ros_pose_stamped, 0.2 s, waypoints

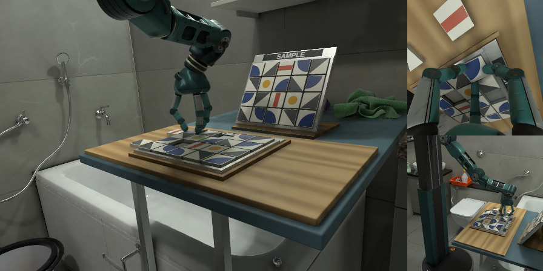R 517 130 50, -2 0 -100, 59 -81 -1, 38, tips 0 -29 152, 22 13 150, -25 14 151. Base. Camera 43 -473 211, 62 75 -24, 75 -65 -8
pose: {position: {x: 0.5167, y: 0.1303, z: 0.0498}, orientation: {x: -0.951, y: -0.308, z: 0.009, w: 0.001}}
gripper: {position: 0.0382}
thumb: {thumb_x: 0.0000, thumb_y: -0.0286, thumb_z: 0.1516}
index: {index_x: 0.0219, index_y: 0.0126, index_z: 0.1501}
middle: {middle_x: -0.0246, middle_y: 0.0142, middle_z: 0.1514}
base: {forward: 0.0000, left: 0.0000, turn_left: 0.000}

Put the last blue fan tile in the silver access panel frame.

pose: {position: {x: 0.5162, y: 0.1313, z: 0.0478}, orientation: {x: -0.951, y: -0.308, z: 0.011, w: 0.002}}
gripper: {position: 0.0544}
thumb: {thumb_x: 0.0000, thumb_y: -0.0344, thumb_z: 0.1526}
index: {index_x: 0.0323, index_y: 0.0186, index_z: 0.1531}
middle: {middle_x: -0.0305, middle_y: 0.0176, middle_z: 0.1526}
